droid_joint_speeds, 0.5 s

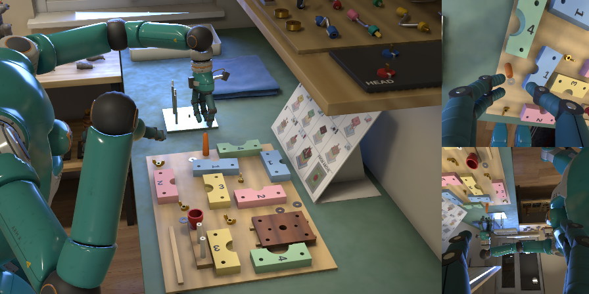R joints 41 67 39 128 132 -101 -105, 302 -243 332, 8 76 -64, -100 10 -1, 126, tips 0 -75 146, 12 74 147, -12 74 147. L joints 95 57 -58 89 -90 92 -27, 563 162 132, 2 -13 -99, 19 -97 13, 30, tips 0 24 146, 12 -23 147, -12 -23 147. Torso joints 416. Base. Camera 255 -1190 877, 22 83 -52, 97 -25 0

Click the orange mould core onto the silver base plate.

[0.00, 0.00, 0.00, 0.00, 0.00, 0.00, 0.00, 0.00, 0.000, 0.000, 0.000, 0.000, 0.000, 0.000, 0.000, 0.000, 0.000, -0.06, -0.02, -0.03, 0.00, -0.05, -0.07, -0.01, 0.76, 0.000, 0.000, 0.000, 0.000, 0.000, 0.000, 0.000, 0.000, 0.000, 0.000, 0.000, 0.000, 0.000]
